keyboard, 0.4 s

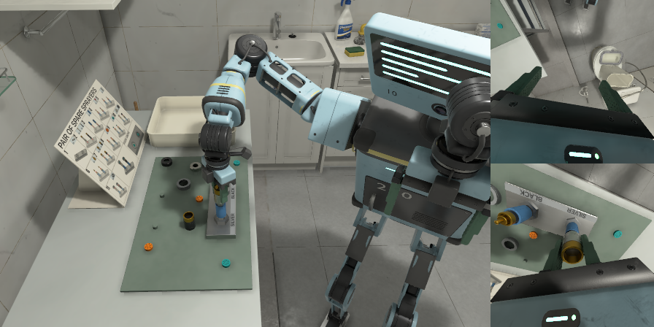R -77 771 779, 0 100 0, 55 0 -83, 34. L 298 462 405, 0 100 0, 85 0 -52, 110. Base. Camera 912, 0 64 77, 100 0 0

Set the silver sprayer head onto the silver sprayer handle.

R> r1 k1 e46 x5
